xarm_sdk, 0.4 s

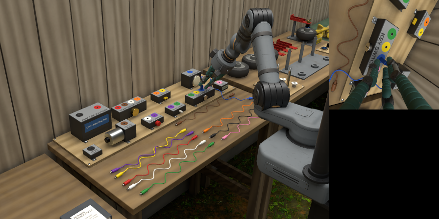R 686 -190 88, 56 8 -83, 28 92 28, 21. Base. Camera -401 1159 937, 61 -61 -50, -70 -71 1
arm.set_servo_cartesian([686.2, -190.2, 87.8, 161.3, 29.3, 153.5])
arm.set_gripper_position(141)
base.move(0.0, 0.0, 0.0)

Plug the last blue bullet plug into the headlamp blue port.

arm.set_servo_cartesian([673.8, -192.0, 99.3, 161.7, 29.1, 153.9])
